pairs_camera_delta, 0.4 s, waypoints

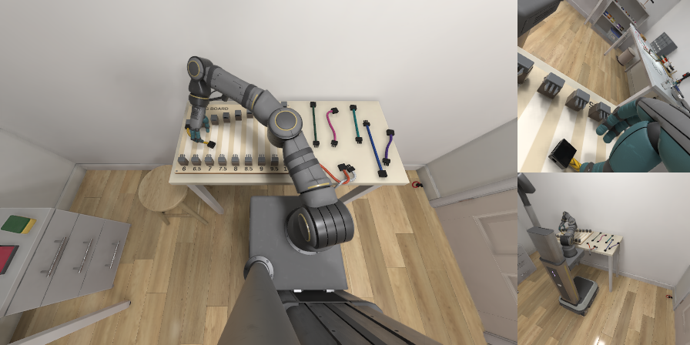R -206 -141 653, 0 41 91, -41 83 -37, 36, tips 12 15 104, 18 64 105, 3 64 105. Base. Head 0 66. Camera 1415, 0 -41 -91

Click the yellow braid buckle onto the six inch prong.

position x=+13 y=+25 z=+46 rotation rx=+0.0 ry=-0.6 rz=-1.6 grip=+1 thumb thumb_x=+0 thumb_y=+1 thumb_z=+0 index index_x=+0 index_y=-1 index_z=+0 middle middle_x=+0 middle_y=-1 middle_z=+0
